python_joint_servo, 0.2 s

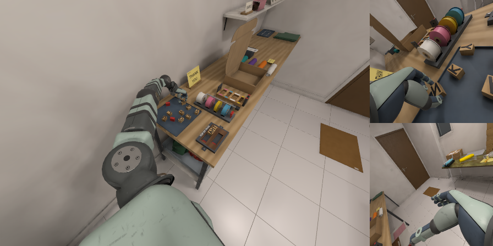R joints 158 69 68 141 73 14 68, 460 -225 385, 68 65 -33, 61 -76 -24, 81, tips 13 -10 103, 18 89 104, 3 90 105, -11 90 102. L joints 85 56 19 24 -37 -51 -33, 527 577 27, -4 -18 -98, -98 18 1, 15, tips 13 -20 104, 13 -59 105, 6 -36 62, -8 -34 55. Torso joints 694. Base. Head 49 51. Camera 102 59 621, 40 47 -78, 76 -65 0
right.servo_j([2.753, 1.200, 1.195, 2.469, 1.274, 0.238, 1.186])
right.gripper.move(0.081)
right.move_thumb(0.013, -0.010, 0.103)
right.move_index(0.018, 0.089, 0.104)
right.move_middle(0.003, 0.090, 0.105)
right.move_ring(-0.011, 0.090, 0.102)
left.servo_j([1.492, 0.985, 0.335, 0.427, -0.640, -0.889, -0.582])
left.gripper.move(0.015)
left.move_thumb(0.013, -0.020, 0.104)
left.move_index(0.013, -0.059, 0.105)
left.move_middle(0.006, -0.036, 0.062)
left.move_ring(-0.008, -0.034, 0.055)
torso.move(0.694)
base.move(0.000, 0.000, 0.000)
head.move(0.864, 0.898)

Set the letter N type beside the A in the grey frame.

left.servo_j([1.493, 0.985, 0.334, 0.426, -0.641, -0.889, -0.582])
left.gripper.move(0.000)
left.move_thumb(0.014, -0.036, 0.100)
left.move_index(0.015, -0.043, 0.101)
left.move_middle(0.006, -0.036, 0.059)
left.move_ring(-0.008, -0.034, 0.052)
